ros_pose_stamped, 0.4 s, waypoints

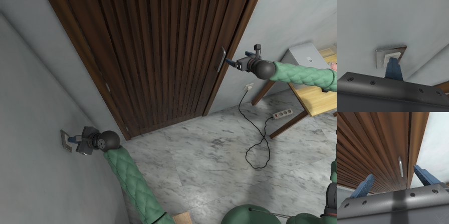R 741 -707 1252, 64 -55 -54, -65 -76 0, 110. L 1245 54 1259, 87 25 -42, 27 -96 -1, 0. Camera 754 127 2193, 17 -37 -91, -90 -44 1
right_pose: {position: {x: 0.7411, y: -0.7070, z: 1.2518}, orientation: {x: 0.823, y: -0.308, z: 0.448, w: 0.165}}
right_gripper: {position: 0.1100}
left_pose: {position: {x: 1.2446, y: 0.0536, z: 1.2594}, orientation: {x: -0.835, y: -0.114, z: -0.532, w: 0.077}}
left_gripper: {position: 0.0000}

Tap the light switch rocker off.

right_pose: {position: {x: 0.7426, y: -0.7061, z: 1.2512}, orientation: {x: 0.823, y: -0.307, z: 0.448, w: 0.165}}
left_pose: {position: {x: 1.2449, y: 0.0548, z: 1.2581}, orientation: {x: -0.835, y: -0.114, z: -0.533, w: 0.077}}
